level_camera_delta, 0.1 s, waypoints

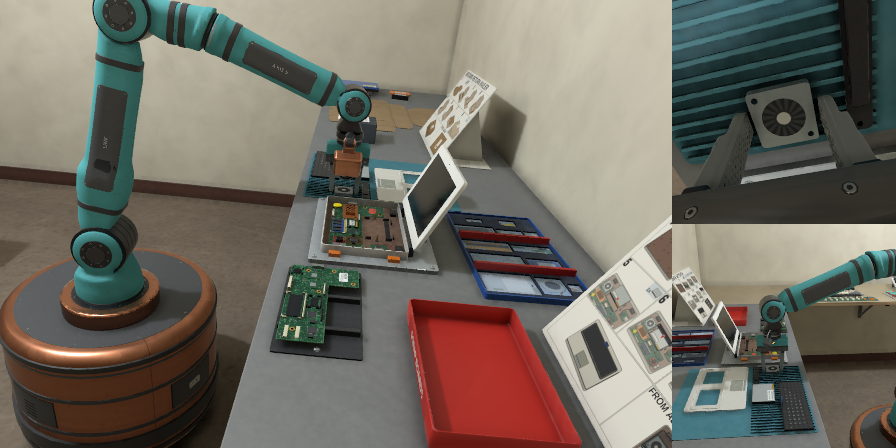R 65 468 1228, 0 100 0, 100 0 -3, 55. Camera 478, 4 43 90, 100 -9 0

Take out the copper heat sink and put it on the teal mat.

R500487500500500500500
